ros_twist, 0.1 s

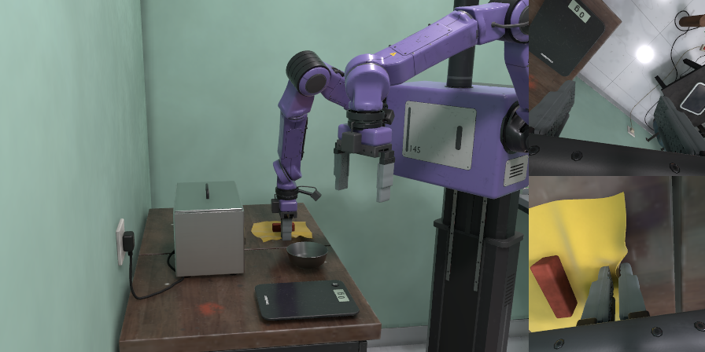R 263 -406 13, -2 -4 -100, 55 83 -4, 12. L 524 102 321, 0 0 -100, 0 100 0, 94. Base. Camera 1327 778 622, -62 -74 -26, -77 64 0

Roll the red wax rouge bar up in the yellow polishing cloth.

right_twist: {linear: {x: -0.014, y: -0.018, z: 0.000}, angular: {x: 0.00, y: 0.00, z: 0.00}}
right_gripper: {position: 0.008}
left_twist: {linear: {x: 0.000, y: 0.000, z: 0.000}, angular: {x: 0.00, y: 0.00, z: 0.00}}
left_gripper: {position: 0.094}
cmd_vel: {linear: {x: 0.000, y: 0.000}, angular: {z: 0.00}}
